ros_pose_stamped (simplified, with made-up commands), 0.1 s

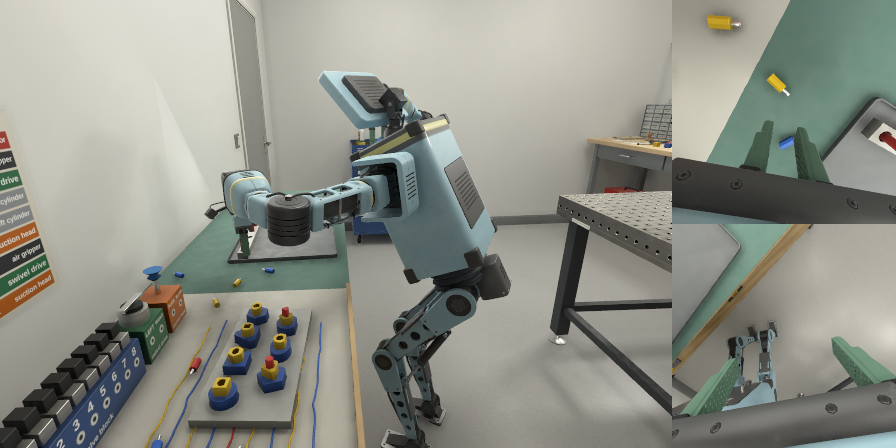R 307 -303 331, 0 0 -100, 0 -100 0, 110. L 417 448 101, -1 0 -100, 76 -65 -1, 26. Base. Camera -337 1185 528, 48 -81 -33, -87 -49 -4
right_pose: {position: {x: 0.3072, y: -0.3027, z: 0.3312}, orientation: {x: -1.000, y: 0.000, z: 0.000, w: 0.002}}
right_gripper: {position: 0.1100}
left_pose: {position: {x: 0.4167, y: 0.4484, z: 0.1014}, orientation: {x: -0.909, y: -0.417, z: 0.005, w: 0.002}}
left_gripper: {position: 0.0265}
base: {forward: 0.0000, left: 0.0000, turn_left: 0.000}

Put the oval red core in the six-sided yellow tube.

right_pose: {position: {x: 0.3072, y: -0.3028, z: 0.3311}, orientation: {x: -1.000, y: 0.000, z: 0.000, w: 0.002}}
left_pose: {position: {x: 0.4696, y: 0.4009, z: 0.1014}, orientation: {x: -0.877, y: -0.480, z: 0.001, w: 0.001}}
